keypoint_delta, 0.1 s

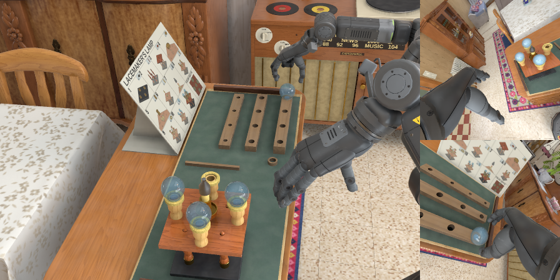R 221 873 1452, 0 100 0, -94 0 34, 67, tips 15 6 124, 24 88 125, 7 88 125, -10 40 66, -22 39 60. L 142 561 581, 0 100 0, 100 0 4, 96, tips 15 12 123, 21 -106 124, 4 -106 125, -13 -107 122, -28 -104 102. Base. Camera 994, -4 61 79, 100 6 0

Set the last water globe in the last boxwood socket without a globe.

R498500498504500499496500502t500500500i500500500m500500500r500500500l500500500 L500500500 B500500500
